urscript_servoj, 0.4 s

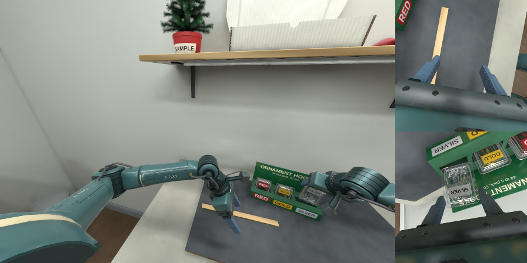R joints 79 43 -85 91 -130 60 -115, 638 -204 148, 66 5 -75, 7 99 12, 68. L joints 60 39 -68 111 -103 71 -16, 432 49 105, 9 -49 -87, -99 -17 -1, 82. Torso joints 436. Base. Camera 112 40 548, 82 40 -41, 44 -90 0
servoj([1.3844, 0.7476, -1.4855, 1.5961, -2.2726, 1.0454, -2.0130]) # right
rq_move(98) # right
servoj([1.0450, 0.6890, -1.1813, 1.9353, -1.8031, 1.2352, -0.2748]) # left
rq_move(64) # left
set_torso([0.436])
set_base([0.000, 0.000, 0.0000])

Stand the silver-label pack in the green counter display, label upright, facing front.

servoj([1.3797, 0.7422, -1.5044, 1.5983, -2.3572, 1.0040, -2.0334]) # right
rq_move(106) # right
